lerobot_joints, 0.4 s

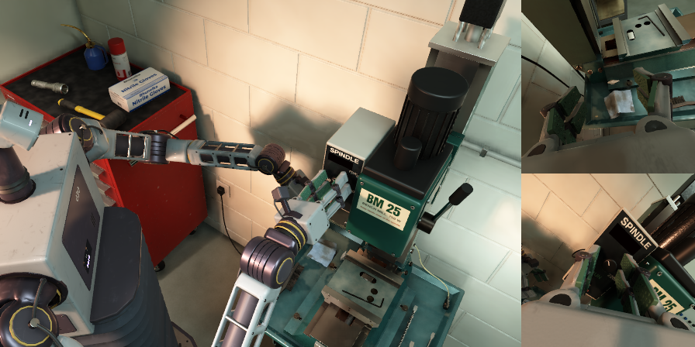R joints 44 33 -26 119 -128 43 -16, 646 -49 1352, 71 70 0, 63 -64 43, 38. L joints 33 37 -34 95 -124 53 -10, 717 168 980, 60 -48 -64, -62 -78 0, 87. Torso joints 418. Camera 402 -612 1992, 11 69 -71, 99 -16 1
{"right_j1.pos": 43.9, "right_j2.pos": 33.2, "right_j3.pos": -26.4, "right_j4.pos": 118.5, "right_j5.pos": -128.4, "right_j6.pos": 43.4, "right_j7.pos": -16.4, "right_grip.pos": 34, "left_j1.pos": 32.8, "left_j2.pos": 37.3, "left_j3.pos": -33.6, "left_j4.pos": 94.8, "left_j5.pos": -124.1, "left_j6.pos": 53.3, "left_j7.pos": -10.1, "left_grip.pos": 77, "t1.pos": 418.0}

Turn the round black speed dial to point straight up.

{"right_j1.pos": 44.0, "right_j2.pos": 33.0, "right_j3.pos": -26.5, "right_j4.pos": 118.2, "right_j5.pos": -128.5, "right_j6.pos": 43.4, "right_j7.pos": -16.4, "right_grip.pos": 0, "left_j1.pos": 32.8, "left_j2.pos": 37.3, "left_j3.pos": -33.6, "left_j4.pos": 94.8, "left_j5.pos": -124.0, "left_j6.pos": 53.3, "left_j7.pos": -10.1, "left_grip.pos": 77, "t1.pos": 418.0}
